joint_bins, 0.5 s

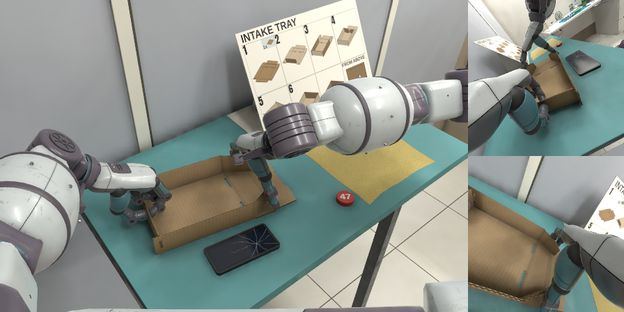R joints 78 31 -75 112 22 -99 91, 674 -37 29, 0 -1 -100, 93 -37 0, 119, tips 2 -21 145, 34 141 143, 5 143 144. L joints 96 45 -89 74 126 -64 -82, 747 200 24, -6 -11 -99, 11 99 -11, 0, tips 23 -51 132, 28 -69 135, 9 -57 78. Torso joints 466. Base. Camera 164 459 710, 58 -50 -65, -66 -75 -1

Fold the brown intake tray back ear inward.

128 128 128 128 128 128 128 222 123 135 127 127 124 130 128 114 132 128 128 128 128 128 128 128 1 128 128 128 128 128 128 128 128 128 128 128 128 128
